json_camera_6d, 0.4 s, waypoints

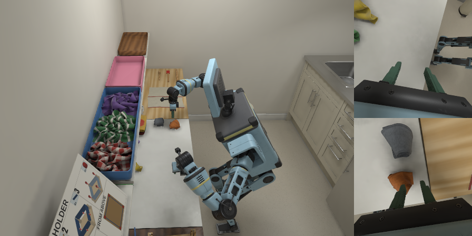R -34 -27 2065, -1 79 61, -4 -61 79, 37. L 23 305 1480, -7 45 89, 99 -7 11, 60. Base. Camera 1348, 2 -78 -62
{"right": {"position": [-0.034, -0.027, 2.065], "rotation": [-0.999, 0.010, -0.037, -0.036, -0.614, 0.788], "gripper": 0.037}, "left": {"position": [0.023, 0.305, 1.480], "rotation": [-0.110, -0.891, 0.441, 0.992, -0.069, 0.110], "gripper": 0.060}, "base": [0.000, 0.000, 0.000]}

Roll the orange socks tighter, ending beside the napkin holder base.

{"right": {"position": [-0.043, 0.002, 2.085], "rotation": [-1.000, 0.013, -0.025, -0.027, -0.617, 0.786], "gripper": 0.033}, "left": {"position": [0.023, 0.305, 1.480], "rotation": [-0.110, -0.891, 0.441, 0.992, -0.069, 0.110], "gripper": 0.060}, "base": [0.000, 0.000, 0.000]}
